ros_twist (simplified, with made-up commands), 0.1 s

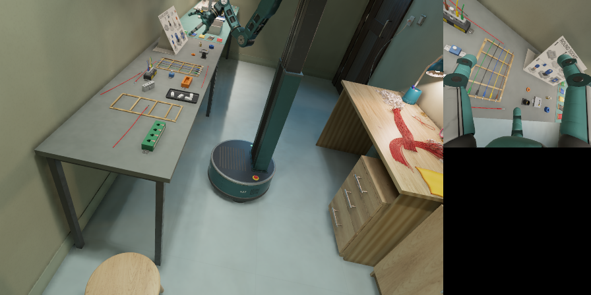R 504 -272 1107, 66 -36 -67, -24 -93 26, 148, tips 0 -84 153, 73 42 153, -73 42 153. Base. Camera 398 1596 1620, -10 -78 -62, -99 -1 16

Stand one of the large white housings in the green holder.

twist: {linear: {x: -0.005, y: 0.061, z: -0.027}, angular: {x: 0.21, y: 0.06, z: 0.00}}
gripper: {position: 0.148}
thumb: {thumb_x: 0.000, thumb_y: 0.030, thumb_z: 0.000}
index: {index_x: -0.025, index_y: -0.015, index_z: 0.000}
middle: {middle_x: 0.025, middle_y: -0.015, middle_z: 0.000}
cmd_vel: {linear: {x: 0.000, y: 0.000}, angular: {z: 0.00}}
